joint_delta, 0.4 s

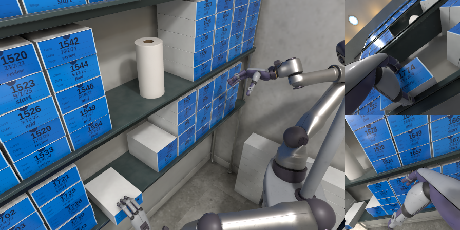R joints -25 -42 144 -66 33 118, 320 -278 383, 61 54 -58, 70 -71 8, 106, tips 16 -12 136, 28 115 137, 6 116 138, -18 116 134. L joints 20 77 77 -51 -98 2, 735 251 41, 89 -46 -5, -4 3 -100, 67, tips 17 -4 139, 26 -87 138, 5 -87 137, -15 -87 134. Camera 382 792 938, 21 -79 -57, -97 -24 -2

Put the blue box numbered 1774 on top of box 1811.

L495477524505504499483t501473499i498521496m500513497r500507499
